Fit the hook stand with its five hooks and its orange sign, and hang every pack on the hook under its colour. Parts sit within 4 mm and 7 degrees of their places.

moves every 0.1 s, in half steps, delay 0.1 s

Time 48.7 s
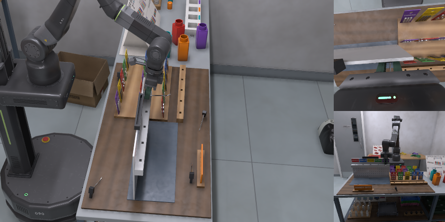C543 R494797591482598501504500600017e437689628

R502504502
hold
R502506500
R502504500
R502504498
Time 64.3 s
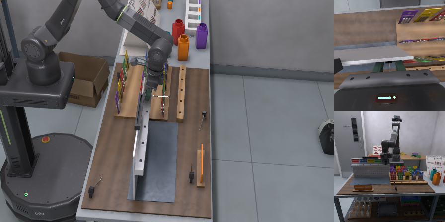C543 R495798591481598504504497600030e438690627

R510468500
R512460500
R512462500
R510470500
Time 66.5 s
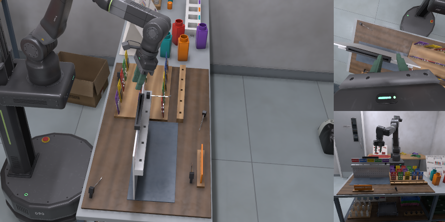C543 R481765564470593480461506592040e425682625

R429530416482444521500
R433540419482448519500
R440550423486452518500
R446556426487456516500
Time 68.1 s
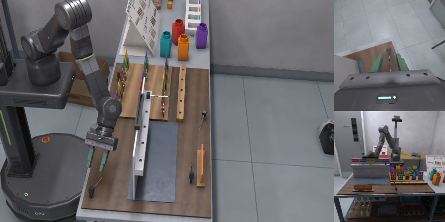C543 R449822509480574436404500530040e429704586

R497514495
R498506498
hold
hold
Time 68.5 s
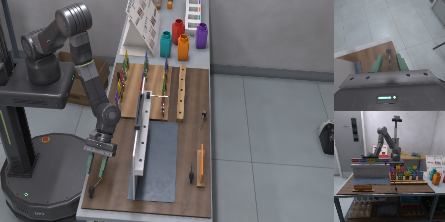C543 R449825507480574436404499529040e430706584

R498498502
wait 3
R494514489
R491530476
R488540467
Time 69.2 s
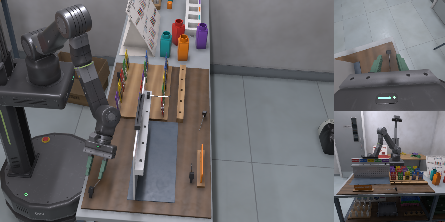C543 R448828505480574436404499529040e430709581

R488538467498502500500
R489532471
R492524478
R494514489
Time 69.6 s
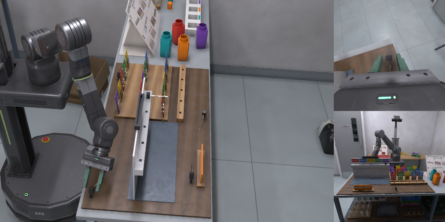C543 R446836498479574436405499530040e430716575

hold
hold
R499498504500500500469
R498498502
hold
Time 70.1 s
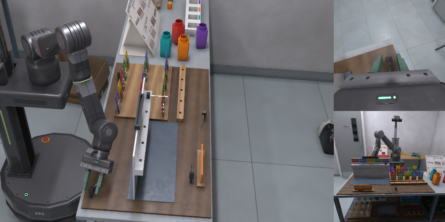C543 R446837497479574436405499530040e430717574

hold
hold
hold
hold
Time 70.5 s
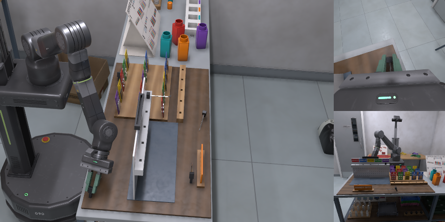C543 R446837497479574436405499530017e430717574

hold
R500474502
R498444502498502498500
R493416494493516493500
R486400487486530487500
R485392483481542482500
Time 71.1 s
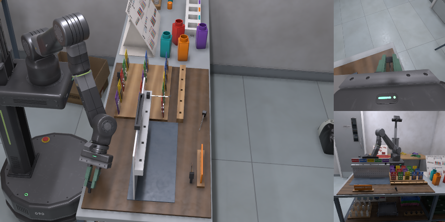C543 R445823496477572435407504537017e427707581

R485388483480548478500
R491388484478552475500
R496388487478554475500
R508390489479558473500
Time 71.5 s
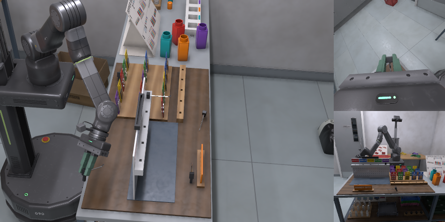C543 R443800492466568435429527565017e425699588

R522392494482560470500
R540402504488560467500
R557412511493556466500
R575430521498550467500
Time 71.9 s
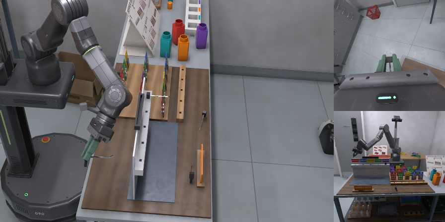C543 R449777492455571445472547584017e428699592

R588446530504544468500
R596460540510536471500
R599474546515528475500
R600490553519520477500
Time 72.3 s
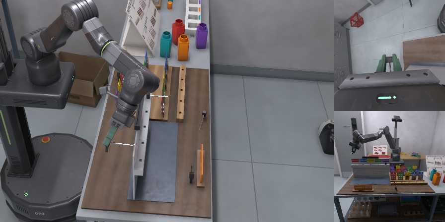C543 R469767499458583463510545589017e438708591

R599502557522512480500
R591518563526504485500
R580536567529496489500
R558558569532488494500
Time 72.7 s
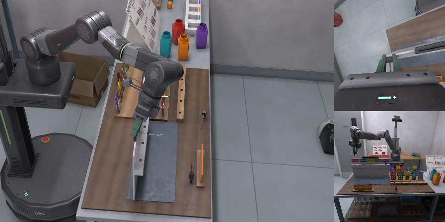C543 R491769511467593481522527594017e449720590

R532574566533482500500
R501572555526480503500
R480562541519484506500
R474540527513490505500
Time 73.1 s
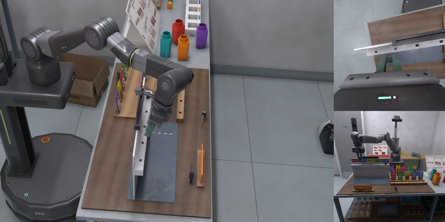C543 R496784524468595497509506599017e451721592

R482524517508494502500
R490512510504496501500
R493504505
hold
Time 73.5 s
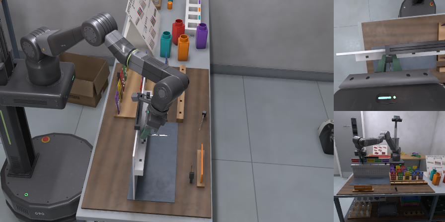C543 R493789527466594501505500600017e450719592

R498498502
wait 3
R495500503
R493504503500498502500
R491506502
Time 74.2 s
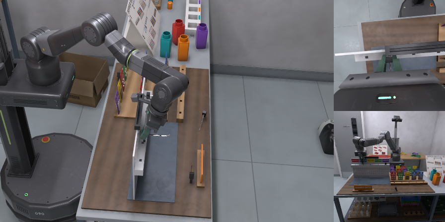C543 R493790527466594501504501600017e450719592

R493508503501500504500
R493508503
R496510501
R498510502
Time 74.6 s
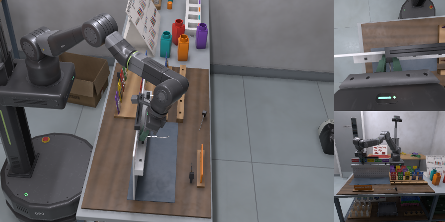C543 R492792527463593501504500600017e451720592

R497510504
R497510504
R498508502
R500510502
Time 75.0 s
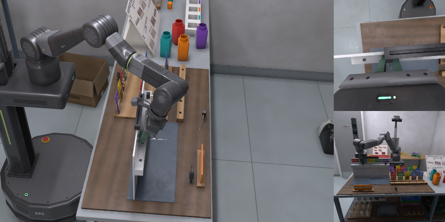C543 R492795527463593501504500600017e451721592

R498510502
R498508502
R498508502
hold
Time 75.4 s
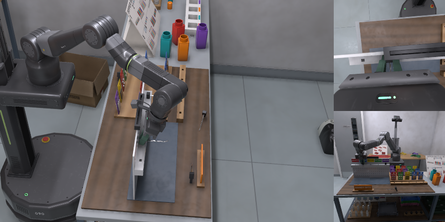C543 R492797527463593501504500600017e451722591

hold
R498498502
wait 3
R498498502500500500513
R498500502
R498502502
hold
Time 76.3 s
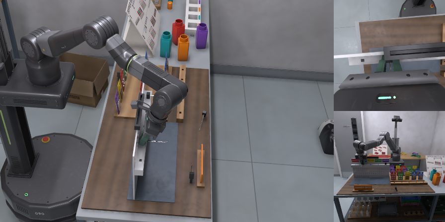C543 R492797527463593502504500600017e451722591

hold
hold
hold
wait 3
R502492502500500500504
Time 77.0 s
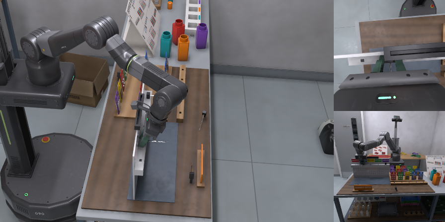C543 R492798527463593502504500600030e451722591

R514472503
R525454509498500500500
R531444527491496502500
R533440549486490507500
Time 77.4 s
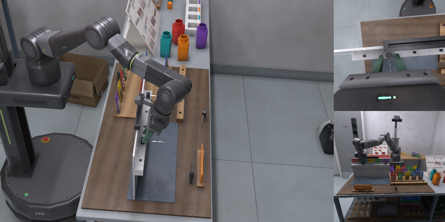C543 R497790529463593499503502600034e453722594

R530446573482482511500
R523454588480476510500
R518458595480470510500
R513462597482464511500
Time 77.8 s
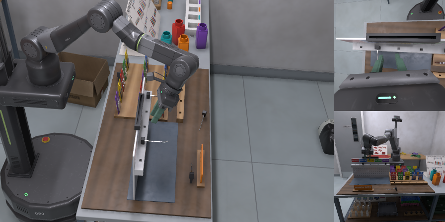C543 R503779546458588479485516597034e453710611

R509466598485456511500
R503470598489450512500
R496476601493444513500
R490482602495438513500
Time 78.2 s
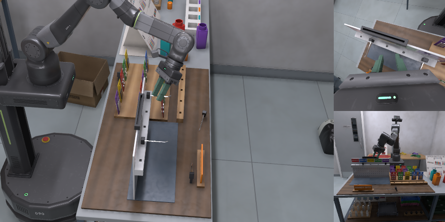C543 R504773568463581456449522583034e446696629

R484486601499434516500
R479494602502430521500
R476502601503428523500
R470508600503426525500
